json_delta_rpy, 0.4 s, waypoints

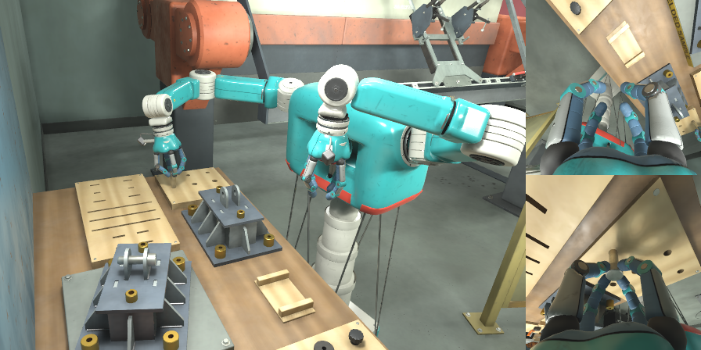R 488 -300 52, -12 16 -98, -98 15 15, 17, tips 0 -15 122, 17 0 122, 0 16 122, -14 0 122. L 429 277 240, 1 -1 -100, 100 -4 1, 32, tips 0 23 123, 23 0 123, 0 -23 123, -23 0 123. Base. Camera 992 789 616, -56 -71 -43, -80 60 7

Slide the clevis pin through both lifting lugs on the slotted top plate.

{"right": {"position": {"x": -0.1, "y": 0.8, "z": 41.3}, "rotation": {"roll": 0.4, "pitch": -0.4, "yaw": 0.0}, "grip": 0.02, "thumb": {"thumb_x": 0.0, "thumb_y": 22.1, "thumb_z": -14.1}, "index": {"index_x": -32.2, "index_y": 0.0, "index_z": -23.2}, "middle": {"middle_x": 0.0, "middle_y": -31.3, "middle_z": -23.0}, "ring": {"ring_x": 30.1, "ring_y": 0.0, "ring_z": -22.3}}, "left": {"position": {"x": -0.8, "y": 0.5, "z": 0.1}, "rotation": {"roll": 0.3, "pitch": 0.0, "yaw": 0.1}, "grip": 0.26, "index": {"index_x": 0.6, "index_y": 0.0, "index_z": 0.5}, "middle": {"middle_x": 0.0, "middle_y": -0.4, "middle_z": 0.6}, "ring": {"ring_x": -0.4, "ring_y": 0.0, "ring_z": 0.6}}, "base": {"forward": -0.4, "left": 0.1, "turn_left": -0.1}}
